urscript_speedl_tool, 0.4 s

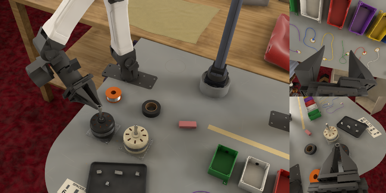R -132 669 574, 59 55 -59, -71 -1 -71, 11. L 366 665 273, 0 100 3, 93 1 -36, 75. Camera 785, 0 74 67, 100 -1 0

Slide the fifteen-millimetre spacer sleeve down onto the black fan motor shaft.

speedl(in_tool([-0.012, -0.002, 0.005, 0.05, 0.02, 0.09]), a=5) # right
rq_move(252) # right
speedl(in_tool([0.000, 0.000, 0.000, 0.00, 0.00, 0.00]), a=5) # left
rq_move(0) # left
